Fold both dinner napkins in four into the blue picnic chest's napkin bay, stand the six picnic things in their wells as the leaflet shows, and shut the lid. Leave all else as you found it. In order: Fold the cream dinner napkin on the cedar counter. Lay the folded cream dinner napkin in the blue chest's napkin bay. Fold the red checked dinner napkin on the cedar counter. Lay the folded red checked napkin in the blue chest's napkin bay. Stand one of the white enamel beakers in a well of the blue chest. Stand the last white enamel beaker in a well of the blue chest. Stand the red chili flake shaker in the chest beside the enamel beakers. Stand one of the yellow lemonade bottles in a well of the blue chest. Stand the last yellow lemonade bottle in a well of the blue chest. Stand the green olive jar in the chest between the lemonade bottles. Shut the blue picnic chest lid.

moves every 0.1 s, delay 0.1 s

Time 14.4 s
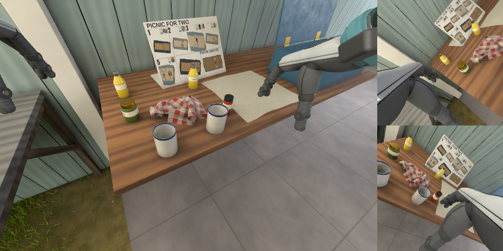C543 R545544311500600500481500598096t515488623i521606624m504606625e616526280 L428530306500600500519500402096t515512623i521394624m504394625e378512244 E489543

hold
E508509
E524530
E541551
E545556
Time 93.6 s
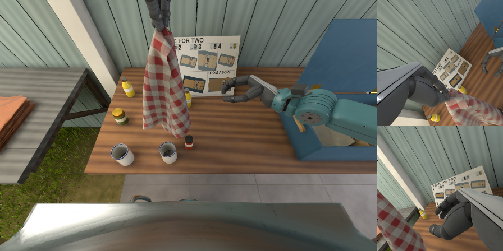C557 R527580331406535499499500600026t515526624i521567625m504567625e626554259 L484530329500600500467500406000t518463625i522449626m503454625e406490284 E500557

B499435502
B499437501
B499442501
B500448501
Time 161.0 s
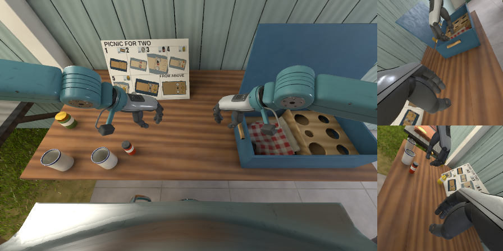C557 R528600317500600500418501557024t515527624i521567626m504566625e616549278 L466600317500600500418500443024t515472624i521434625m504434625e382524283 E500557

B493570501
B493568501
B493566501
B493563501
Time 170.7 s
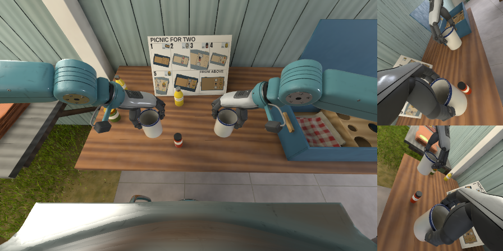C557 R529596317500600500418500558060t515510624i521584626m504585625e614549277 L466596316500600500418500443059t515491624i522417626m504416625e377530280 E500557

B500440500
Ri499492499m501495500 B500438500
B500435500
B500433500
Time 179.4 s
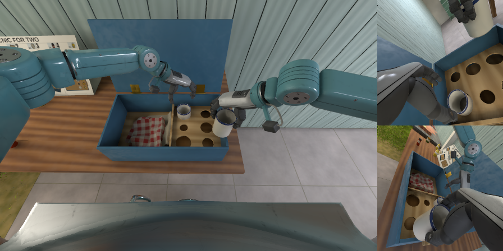C557 R526596317499600500419500558060t515510624i521583625m504585626e615550279 L489610355500600500406500465076t515498625i521408625m505408626e413543303 E500557

R465502500500502500500 L453486473500493500500e451481476
R464502500500502500500 L453488472499493500500e454484472
R464502500500502500500 L453488473499493500500e454487466
R463502500501502500500 L452489473499492500500e459491464
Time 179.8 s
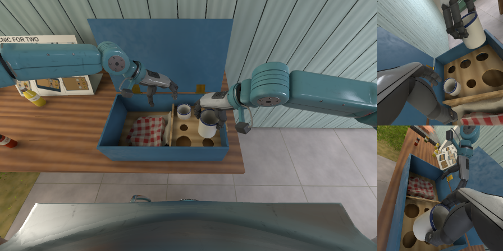C557 R512597317500600500420500561060t515510624i521583625m504585626e604554289 L470603344500600500411500455076t515499625i521408625m505408626e393534293 E500557

R464503501501503500500 L452489472499492500500e460493459
R466506501500503500500t501512499 L455489474499493500500
R470512500 L461491477499494500500
R480525500500501500500 L474493485500496500500
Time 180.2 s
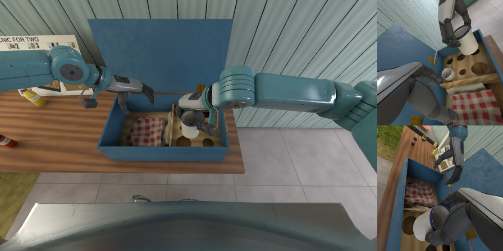C557 R497599317500600500423500564060t515510624i521583625m504585626e589557297 L451598333500600500416500445076t515499625i521408625m505408626e376531276 E500557

R490537500 L486496492
R497536500e497517494 L496499497499500501500
R500526500e500511495 L499500500
R500514500e501506497
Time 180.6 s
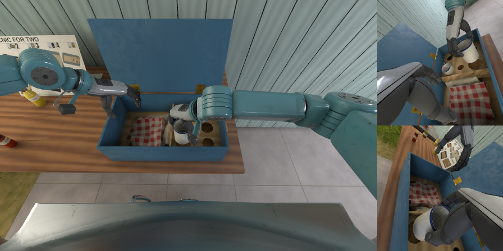C557 R491612317500600500423500564060t515510624i521583625m504585626e583565297 L443596328500600500418500442076t515499625i521408625m505408626e371532268 E500557

hold
hold
hold
hold
R500511499503500498500
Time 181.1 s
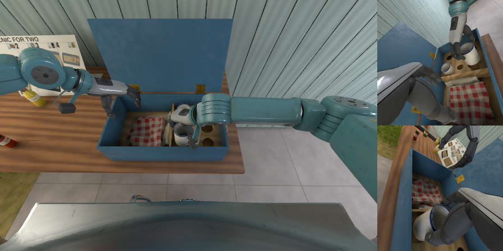C557 R491615317500600500423500564060t515510624i521583625m504585626e583566296 L443596328500600500418500443076t515499625i521408625m505408626e371532268 E500557

R499522498504500497500
R499522498503500498500
R500514500
R500509500
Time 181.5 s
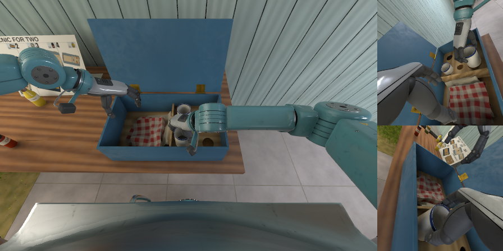C557 R491622317503600504423500564060t515510624i521583625m504585626e582570295 L443596328500600500418500442076t515499625i521408625m505408626e371532268 E500557

R500505500
R500502500
hold
hold
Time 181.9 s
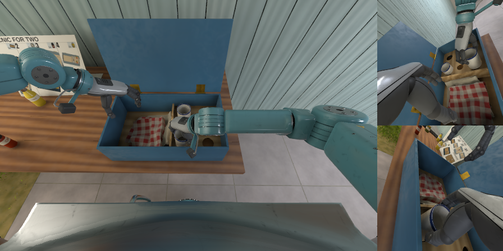C557 R491625317503600504423499564060t515510624i521583625m504585626e582571294 L443596328500600500418500443076t515499625i521408625m505408626e371532268 E500557

R501506500
R501513500
R500521500
R500524500
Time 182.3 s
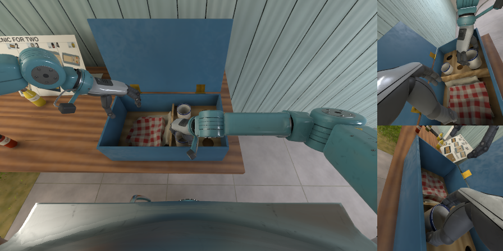C557 R491628317503600504423500564060t515510624i521583625m504585626e582572293 L443596328500600500418500443076t515499625i521408625m505408626e371532268 E500557

R500520500
R500511500
R500504500
R500501500
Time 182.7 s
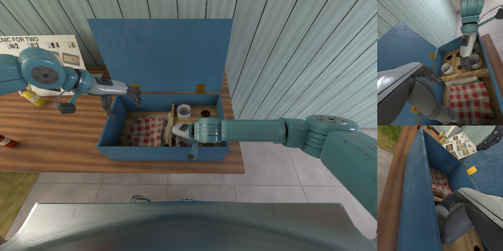C557 R491635317503600504423499564060t515510624i521583625m504585626e581576291 L443596328500600500418500443076t515499625i521408625m505408626e371532268 E500557

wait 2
Rt501506500i500496500m500498500
R500500500t500499500i500499500m500499500 L500499500
Ri500501500m500501500
R500498500t500499500i500502500m500502500
R500493500t500498500i500503500m500503500e500493504
R500485500t500497500i500503500m500503500
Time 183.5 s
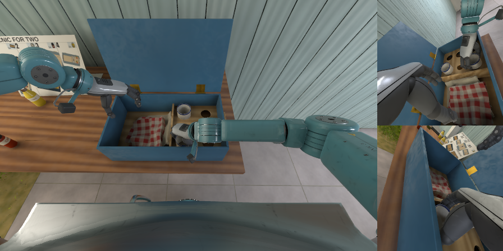C557 R491635317503600504423500564063t515508624i521585625m504586626e581576291 L443596328500600499418500443076t515499625i521408625m505408626e371532268 E500557

R500472500t500493500i500507500m500507500
R500461500t500495500m500505500
R501453500 L501500499
R505451500 L504501498
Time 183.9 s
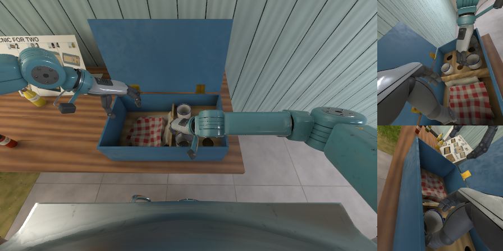C557 R491625317502600504423499564074t515502624i521591625m504592626e582571294 L443596328500600500418500443076t515499625i521408625m505408626e371532268 E500557

R519459501499499500500 L512502494
R535471501499497500500e535475495 L521503490
R547481501498496501500e547476485 L530504486
R553486500498496501500 L534505484
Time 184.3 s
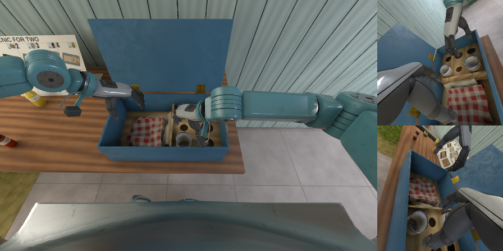C557 R499608317502600504422500563076t515502624i521592625m504592626e590561295 L448597326500600499418500442076t515499625i521408625m505408626e372532270 E500557

R554487500498496501500 L534506483
R551488500498497501500 L532505484
R540491501498498500500 L525504487e511501515
R528494501499498500500 L517503491e507500510
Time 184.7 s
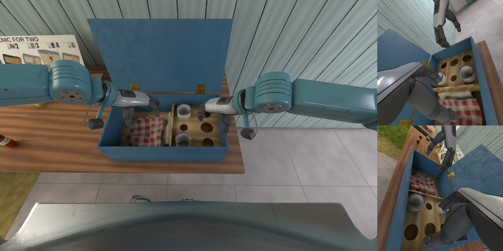C557 R521601317500600501419499559076t515502624i521592625m504592626e611552283 L462599319500600500418499443076t515499625i521408625m505408626e377533278 E500557

R514497500 L508502496e504502505
R504500500 Le500502501
L499500500501499500500
L499500500
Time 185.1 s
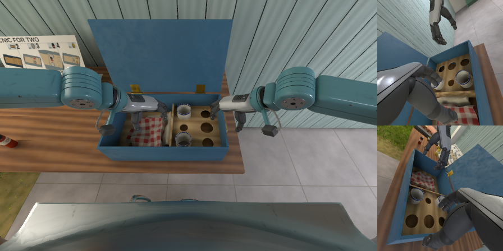C557 R529600317500600501418500557076t515502624i521592625m504592626e616550277 L466600317500600500418500443076t515499625i521408625m505408626e380534281 E500557

L500500500500500500500
hold
R500500500
hold
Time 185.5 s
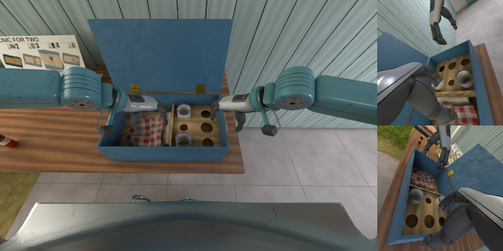C557 R528600317500600500418500557076t515502624i521592625m504592626e616550278 L466600317500600500418500442076t515499625i521408625m505408626e379534281 E500557

B500503500
B500508499
B501514498
B501519497
B501524497
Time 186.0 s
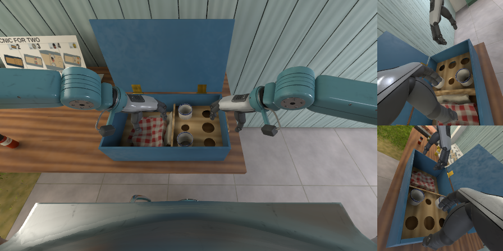C557 R528600317500600501418500557076t515502624i521592625m504592626e616550278 L466600317500600500418500442076t515499625i521408625m505408626e379534281 E500557

B501529496
B502535496
B502540495
B502544494
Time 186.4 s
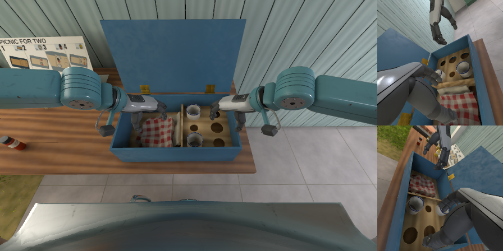C557 R528600317500600501418500557076t515502624i521592625m504592626e616550278 L466600317500600500418500442076t515499625i521408625m505408626e379534281 E500557

B502548493
B503552493
B503556493
B503559492
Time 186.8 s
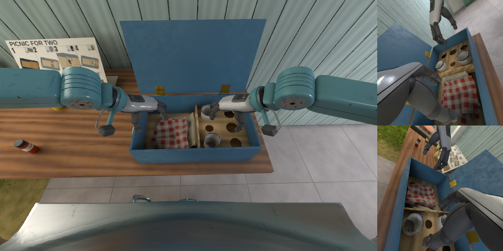C557 R528600317500600501418500557076t515502624i521592625m504592626e616550278 L466600317500600500418500442076t515499625i521408625m505408626e379534281 E500557

B503562492
B503565492
B503568491
B504570490
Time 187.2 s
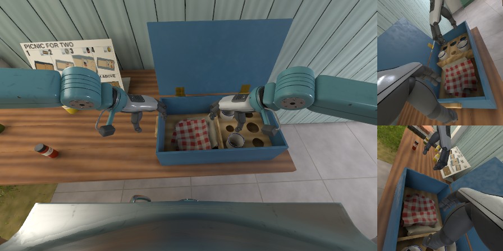C557 R528600317500600501418500557076t515502624i521592625m504592626e616550278 L466600317500600500418500442076t515499625i521408625m505408626e379534281 E500557

B504571490
B504572491
B504573491
B504573490
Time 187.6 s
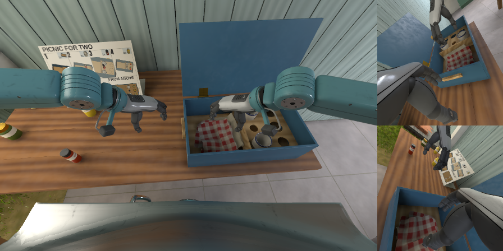C557 R528600317500600500418500557076t515502624i521592625m504592626e616550278 L466600317500600500418500442076t515499625i521408625m505408626e379534281 E500557

B503573490
B503573490
B504572491
B504571491
